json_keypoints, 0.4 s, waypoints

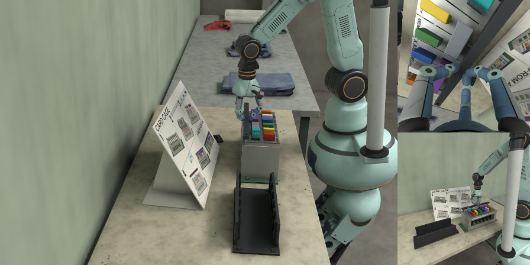R 330 93 1020, -1 0 -100, 100 0 -1, 11, tips 0 -17 144, 4 10 140, -5 10 141. Base. Camera 378 1618 1668, 7 -90 -42, -100 -8 1
{"arm": {"points": [332.1, 93.1, 1139.8, 315.2, 92.6, 1020.0, 345.7, 92.6, 1019.6], "thumb": [0.0, -17.4, 144.4], "index": [4.5, 10.2, 140.4], "middle": [-5.4, 10.0, 141.0]}, "base": [0.0, 0.0, 0.000]}

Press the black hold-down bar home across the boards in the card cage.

{"arm": {"points": [334.0, 92.4, 1133.1, 305.1, 91.6, 1013.8, 356.8, 92.3, 1012.5], "thumb": [0.0, 17.5, 119.3], "index": [-22.5, -14.6, 109.8], "middle": [23.6, -13.9, 108.5]}}
